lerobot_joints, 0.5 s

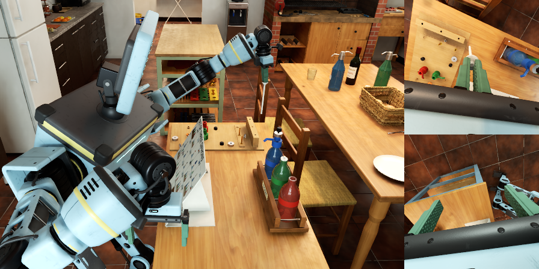R joints 131 57 -72 111 110 -116 -51, 420 -298 359, 0 -1 -100, -94 -34 0, 110. L joints 145 69 -80 50 70 -115 8, 444 700 404, 14 9 -99, 54 -84 0, 7. Torso joints 414. Base. Camera 699 -749 941, -31 80 -50, 93 37 2
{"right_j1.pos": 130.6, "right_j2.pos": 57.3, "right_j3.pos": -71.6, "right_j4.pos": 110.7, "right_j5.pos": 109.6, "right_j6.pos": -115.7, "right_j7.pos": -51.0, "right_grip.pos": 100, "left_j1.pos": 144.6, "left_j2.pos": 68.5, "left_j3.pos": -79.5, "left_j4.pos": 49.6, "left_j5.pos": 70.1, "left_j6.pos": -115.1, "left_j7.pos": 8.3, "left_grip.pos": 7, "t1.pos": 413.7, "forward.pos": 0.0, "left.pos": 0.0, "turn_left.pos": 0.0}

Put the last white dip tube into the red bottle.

{"right_j1.pos": 130.5, "right_j2.pos": 57.3, "right_j3.pos": -71.6, "right_j4.pos": 110.7, "right_j5.pos": 109.5, "right_j6.pos": -115.6, "right_j7.pos": -51.1, "right_grip.pos": 100, "left_j1.pos": 158.3, "left_j2.pos": 58.5, "left_j3.pos": -99.9, "left_j4.pos": 51.2, "left_j5.pos": 87.0, "left_j6.pos": -114.6, "left_j7.pos": 13.4, "left_grip.pos": 0, "t1.pos": 414.0, "forward.pos": 0.0, "left.pos": 0.1, "turn_left.pos": 0.0}
